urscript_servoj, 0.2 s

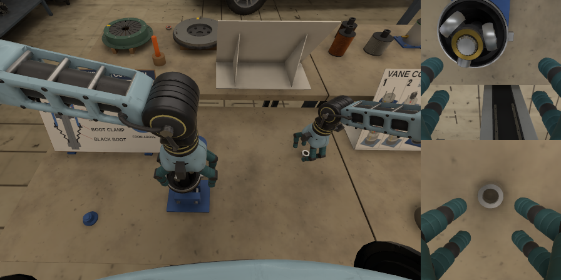R joints 84 61 -119 85 -91 55 14, 464 -383 39, 0 0 -100, -98 -21 0, 43, tips 19 -30 131, 19 30 131, -19 30 131, -19 -29 131. L joints 107 25 -102 127 -80 77 3, 307 28 252, 0 0 -100, -10 -99 0, 88, tips 19 52 131, 19 -52 131, -19 -52 131, -19 52 131. Torso joints 754. Base. Head -4 56. Camera 124 -7 661, 55 -4 -83, -8 -100 0
servoj([1.4701, 1.0612, -2.0822, 1.4887, -1.5797, 0.9685, 0.2372]) # right
rq_move(156) # right
set_thumb([0.019, -0.030, 0.131]) # right
set_index([0.019, 0.030, 0.131]) # right
set_middle([-0.019, 0.030, 0.131]) # right
set_ring([-0.019, -0.029, 0.131]) # right
servoj([1.8751, 0.4428, -1.7753, 2.2095, -1.3935, 1.3520, 0.0459]) # left
rq_move(55) # left
set_thumb([0.019, 0.052, 0.131]) # left
set_index([0.019, -0.052, 0.131]) # left
set_middle([-0.019, -0.052, 0.131]) # left
set_ring([-0.019, 0.052, 0.131]) # left
set_torso([0.754])
set_base([0.000, 0.000, 0.0000])
set_head([-0.0783, 0.9790])

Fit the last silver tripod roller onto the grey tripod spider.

servoj([1.4293, 1.0331, -2.0830, 1.4455, -1.5744, 0.9322, 0.2272]) # right
rq_move(173) # right
set_thumb([0.019, -0.028, 0.131]) # right
set_index([0.019, 0.027, 0.131]) # right
set_middle([-0.019, 0.028, 0.131]) # right
set_ring([-0.019, -0.027, 0.131]) # right
set_base([0.000, 0.000, -0.0002])
